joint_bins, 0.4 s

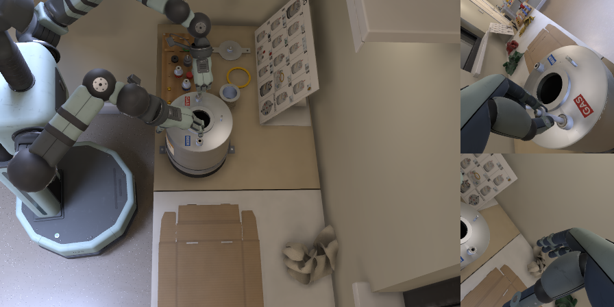R joints 170 30 52 90 76 -36 -38, 453 -216 1227, 0 0 -100, 100 0 0, 81, tips 13 -10 103, 18 89 104, 3 90 105, -11 90 102. L joints 126 18 62 75 33 -50 -91, 534 1 1041, 1 -5 -100, -4 100 -5, 0, tips 13 -31 104, 13 -48 105, 5 -38 53, -8 -36 47. Torso joints 655. Base. Camera 412 -730 2264, 14 38 -91, 99 -14 9

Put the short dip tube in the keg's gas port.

128 128 128 128 128 128 128 255 128 128 128 128 128 128 128 128 128 128 128 128 126 128 127 129 127 130 128 0 128 128 128 128 128 128 128 128 128 128 128 128 128 128 128 128
